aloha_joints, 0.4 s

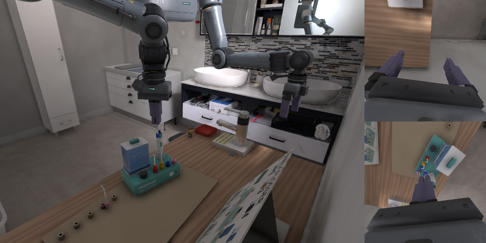R joints 68 59 -100 123 -71 -26 22, 317 -265 1058, 1 0 -100, -78 -63 0, 3. L joints 15 1 1 85 5 -99 -6, 518 266 1013, 0 0 -100, 0 100 0, 94. Torso joints 671. Base. Camera 823 -595 1320, -69 60 -41, 65 76 0
[0.258, 0.019, 0.010, 1.476, 0.095, -1.734, -0.110, 1.00, 1.182, 1.030, -1.740, 2.154, -1.242, -0.446, 0.391, 0.03, 0.671, 0.000, 0.000, 0.000]

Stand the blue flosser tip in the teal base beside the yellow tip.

[0.257, 0.019, 0.011, 1.476, 0.095, -1.735, -0.110, 1.00, 1.180, 0.912, -1.750, 2.119, -1.260, -0.460, 0.182, 0.00, 0.671, 0.000, 0.000, 0.000]
